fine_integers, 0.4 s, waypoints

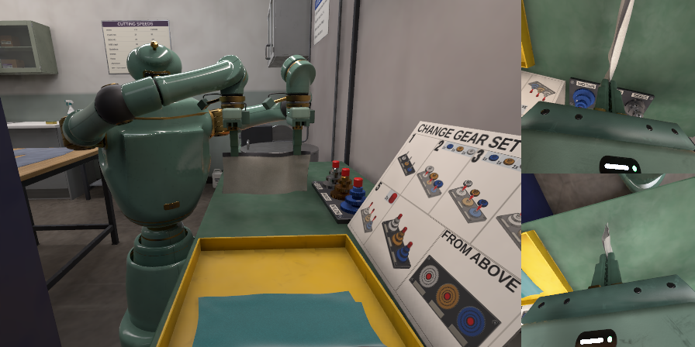R 480 93 176, 1 0 -100, -83 56 -1, 2. L 576 242 175, 0 0 -100, -83 55 0, 2. Base. Camera 1159 -303 322, -79 56 -26, 58 81 -1
47977,9342,17565,-14725,27676,-61,210,57566,24202,17529,-14845,27646,55,208,0,0,0

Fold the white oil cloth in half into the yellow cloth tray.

48025,9346,17538,-14724,27683,-60,0,57616,24213,17494,-14849,27649,58,0,3639,-2311,6
